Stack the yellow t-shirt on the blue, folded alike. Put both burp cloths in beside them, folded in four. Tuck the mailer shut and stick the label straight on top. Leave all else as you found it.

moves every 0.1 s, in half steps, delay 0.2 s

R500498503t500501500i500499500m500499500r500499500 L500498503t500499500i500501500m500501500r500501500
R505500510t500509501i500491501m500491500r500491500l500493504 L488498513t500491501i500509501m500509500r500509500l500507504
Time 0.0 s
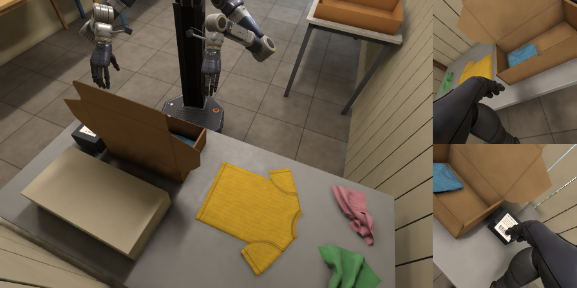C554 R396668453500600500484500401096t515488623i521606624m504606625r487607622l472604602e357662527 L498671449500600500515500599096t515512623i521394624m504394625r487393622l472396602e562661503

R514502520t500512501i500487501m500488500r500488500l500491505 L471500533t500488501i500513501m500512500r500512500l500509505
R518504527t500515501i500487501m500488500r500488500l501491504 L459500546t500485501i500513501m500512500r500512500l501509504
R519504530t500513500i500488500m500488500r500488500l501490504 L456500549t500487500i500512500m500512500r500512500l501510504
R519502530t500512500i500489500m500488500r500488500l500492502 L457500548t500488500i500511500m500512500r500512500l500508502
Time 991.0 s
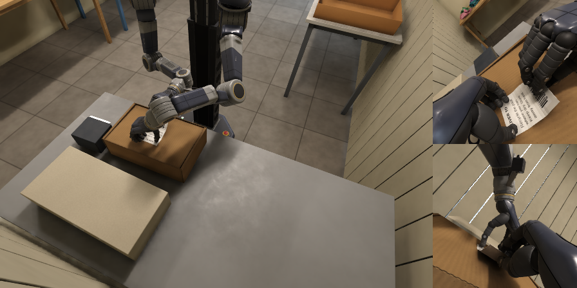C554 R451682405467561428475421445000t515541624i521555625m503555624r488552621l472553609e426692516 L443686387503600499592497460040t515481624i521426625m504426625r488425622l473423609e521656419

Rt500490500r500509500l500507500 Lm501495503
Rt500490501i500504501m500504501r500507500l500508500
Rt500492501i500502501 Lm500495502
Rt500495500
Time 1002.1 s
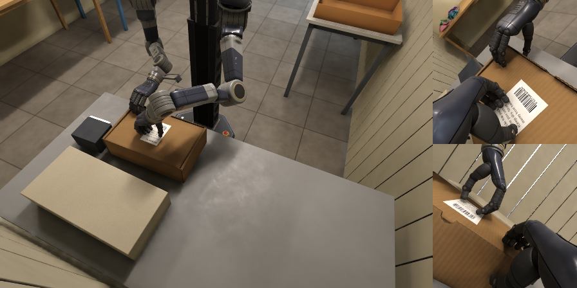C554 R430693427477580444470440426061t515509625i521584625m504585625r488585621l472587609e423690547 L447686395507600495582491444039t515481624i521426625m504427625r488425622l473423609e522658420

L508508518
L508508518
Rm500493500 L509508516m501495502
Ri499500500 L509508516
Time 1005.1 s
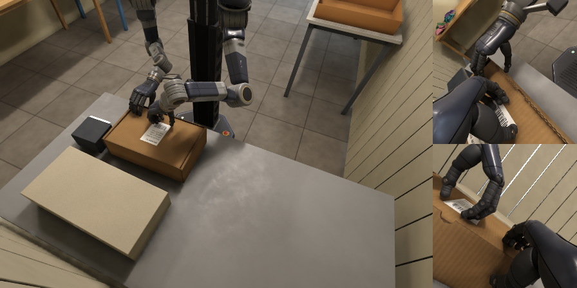C554 R430693427477580444470440426061t515509625i521584625m504585625r488585621l472587609e423690546 L458686408508600495581491443042t515481624i521426625m505421626r488425622l473423609e531666427

L518504492m500505500
L517504493m500504500
L517504493m500503500
L517504493
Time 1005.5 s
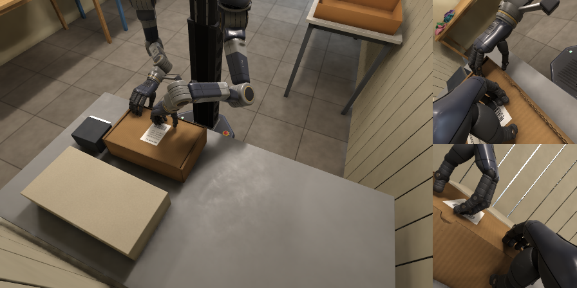C554 R430693427477580444470440426060t515509625i521584625m504584625r488585621l472587609e423690546 L461686407508600495581491443041t515481624i521426625m505425625r488425622l473423609e533667428

Rm499492499 L517504493
L517502493
L517504493m499501501
L517504493
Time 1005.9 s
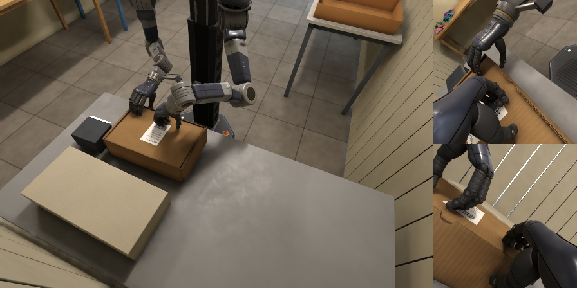C554 R430693427477580444470440426061t515509625i521584625m504584625r488585621l472587609e423690546 L464686405508600495581491443040t515481624i521426625m505426625r488425622l473423609e534667428

L514502494
Rm500492499 Lm500500501
L504504498
hold
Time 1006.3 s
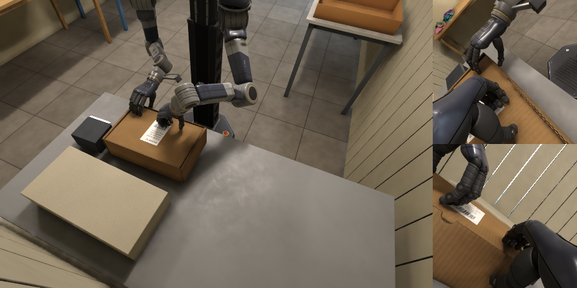C554 R430693427477580444470440426061t515509625i521584625m503585625r488585621l472587609e423690546 L467686404508600495581491443040t515481624i521426625m504426626r488425622l473423609e536667429

hold
L501504496
Rm501492499 L498504490m501500500
L496504483
L495502482500498500500
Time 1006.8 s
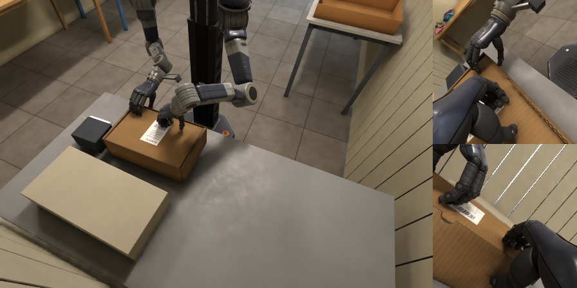C554 R430694427477580444470440426061t515509625i521584625m504585625r488585621l472587609e423690546 L467686403508600495581491442040t515481624i521426625m504427625r488425622l473423609e535666428

L493502483m499498501
Rm500492500 L493504483
L492504482m499497501
L492504482
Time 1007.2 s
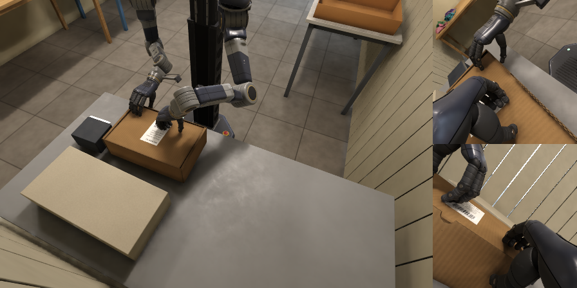C554 R430693427477580444470440426061t515509625i521584625m504585625r488585621l472587609e423690546 L465686400508600496582491443039t515481624i521426625m505428625r488425622l473423609e534665427

L492504482
L492504482m499496502
L493504481i500499501
L493504481m499496502
